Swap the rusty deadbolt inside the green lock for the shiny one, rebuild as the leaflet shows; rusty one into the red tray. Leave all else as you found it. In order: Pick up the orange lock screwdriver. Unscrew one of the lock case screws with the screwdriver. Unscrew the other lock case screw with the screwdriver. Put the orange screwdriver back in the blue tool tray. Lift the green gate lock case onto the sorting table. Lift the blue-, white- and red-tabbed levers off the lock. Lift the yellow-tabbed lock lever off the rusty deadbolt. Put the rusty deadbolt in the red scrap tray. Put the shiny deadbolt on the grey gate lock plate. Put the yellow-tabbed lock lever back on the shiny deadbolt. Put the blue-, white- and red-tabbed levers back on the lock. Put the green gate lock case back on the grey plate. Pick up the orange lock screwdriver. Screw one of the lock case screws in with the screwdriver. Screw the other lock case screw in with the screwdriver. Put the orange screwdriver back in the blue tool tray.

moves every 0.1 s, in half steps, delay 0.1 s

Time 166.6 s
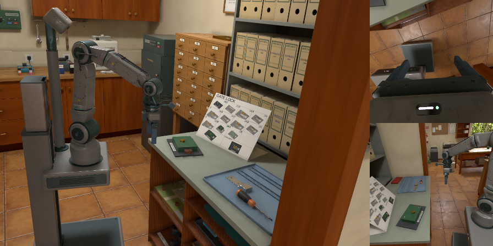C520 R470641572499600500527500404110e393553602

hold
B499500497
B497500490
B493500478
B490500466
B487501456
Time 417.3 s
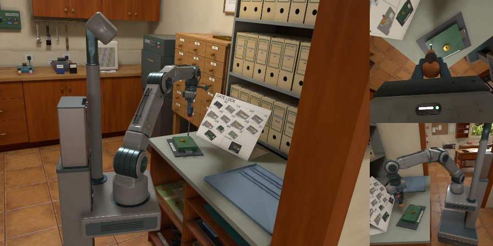C520 R517640670500600500492500400032e476581592

R504498497500380500500
R502498500500378500500
R504498499500378500500
R504500499500380500500
R504500499500380500500
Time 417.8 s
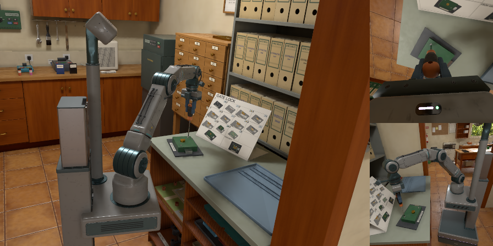C520 R518639670500600499586500449032e482581590

R502500500500380500500
R502498500500380500500
R502500502500380500500
R503500504500380500500
R501500504502380500500
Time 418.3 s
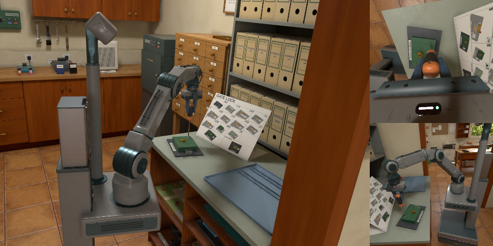C520 R518640670500600499584501554032e487582589

R500498502502380500500
R500498502500378500500
R498500502500386500500
R498508502500430500500
R500512498500482500500
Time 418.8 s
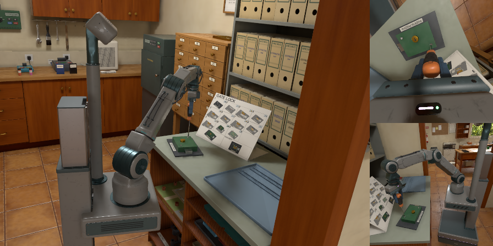C520 R518640671500600499495501600032e492584588

R502510498500544500500
R502506498500594500500
R502506498500618500500
R500506498498622498500
R499506496500622498500
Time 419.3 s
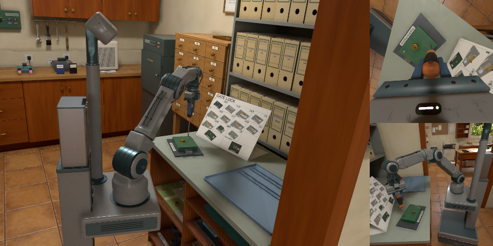C520 R518641671499600500555500584032e490583588

R499506496500622498500
R499506496500622500500
R500506498498622500500
R500506498498624500500
R498506498498624500500
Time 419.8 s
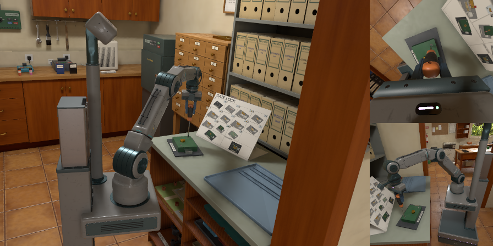C520 R518641670500600500599500489032e485581588

R498506498498622500500
R498506500498622498500e472504515
R498506500498624500500
R498506500498624500500
R498506500498622500500
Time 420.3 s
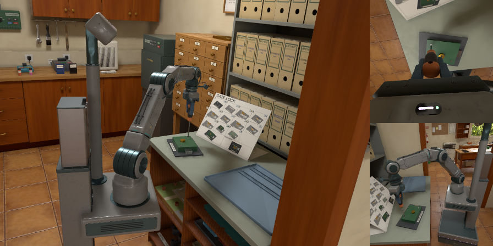C520 R517641670500600501534501406032e479581591

R498506502498622500500
R498506502498622500500
R500506502498622500500
R500506502498624500500
R500506502498624500500
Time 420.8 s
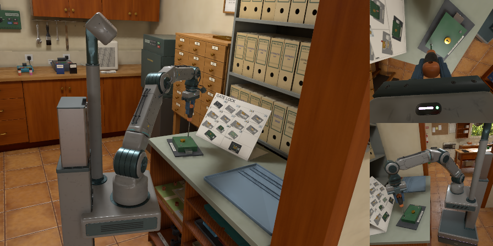C520 R517641671500600501431500428032e475582593

R500506502498622500500
R502506502498614500500
R500506502498574500500
R500506500
hold
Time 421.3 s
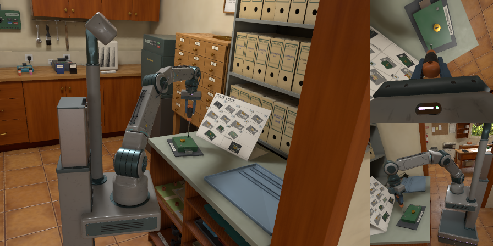C520 R517641671500600500400500507032e471584596

R500506500500502500500
hold
hold
R500498500
R500492500500492500500
R498490498500452500500
